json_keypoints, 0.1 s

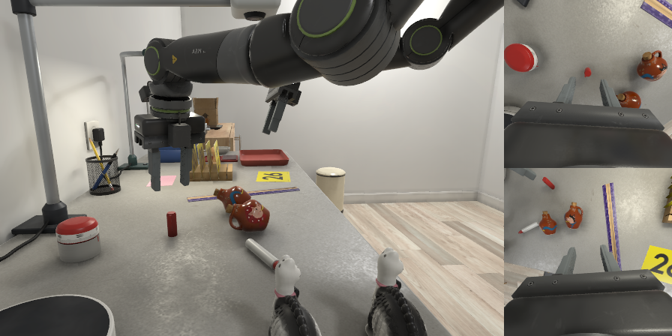R 620 44 183, 5 43 -90, 82 -54 -21, 45. L 607 348 110, 17 -3 -99, -17 -98 0, 45. Camera 115 663 259, 66 -72 -22, -74 -67 -1
{"right": {"points": [614.2, -6.8, 291.2, 593.1, 62.1, 189.8, 646.5, 26.9, 175.9]}, "left": {"points": [587.1, 352.1, 228.4, 601.7, 316.1, 110.2, 613.0, 380.3, 110.1]}}

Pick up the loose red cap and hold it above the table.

{"right": {"points": [612.0, -11.1, 288.7, 587.5, 59.1, 189.0, 644.8, 30.2, 176.1]}, "left": {"points": [587.0, 352.3, 228.1, 601.6, 316.4, 110.0, 613.0, 380.6, 109.8]}}
